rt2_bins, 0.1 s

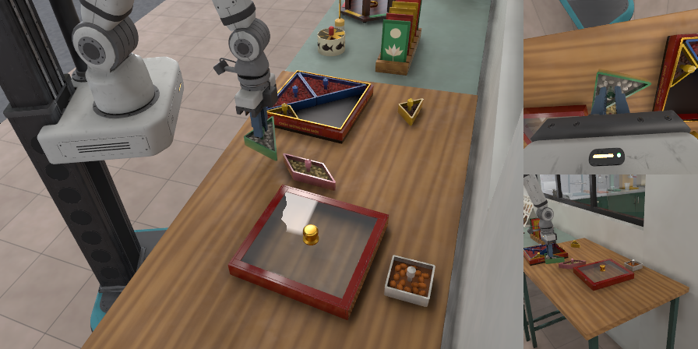R 389 -109 102, 1 0 -100, 45 89 0, 14. Camera 442 -987 741, -5 75 -66, 100 -1 -9

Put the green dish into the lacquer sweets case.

0 138 135 128 128 128 155 254
